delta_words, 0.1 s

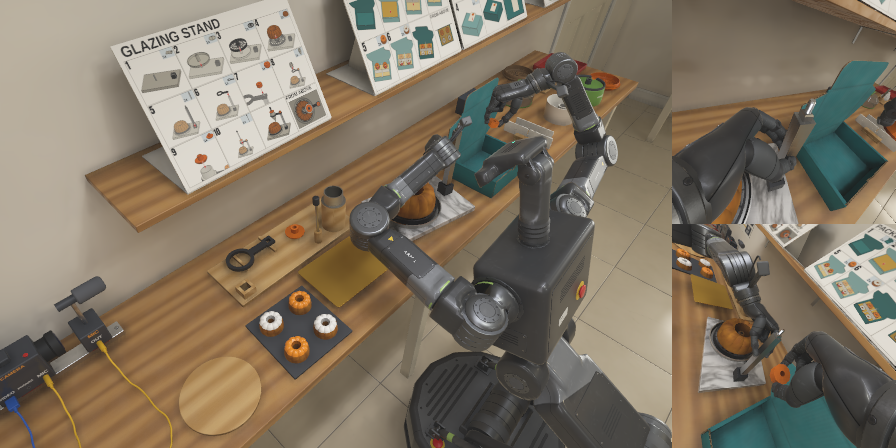R 475 707 1185, -26 97 0, -97 -26 0, 14, tips 14 26 124, 15 66 125, 6 45 63, -11 43 56, -22 41 51. L 361 806 1164, 63 66 41, 54 0 -84, 14, tips 16 -29 124, 24 -58 125, 7 -59 126, -10 -43 56, -22 -42 51. Base. Camera 987, 0 69 72, 100 0 0

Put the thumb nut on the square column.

R right 0 close 14t503525492i504475491m500500500r500500500l501499500 L down 5 near 1 tipaway 0 close 14t502475491i497513495m499512494r500501501l500500500 B500500500
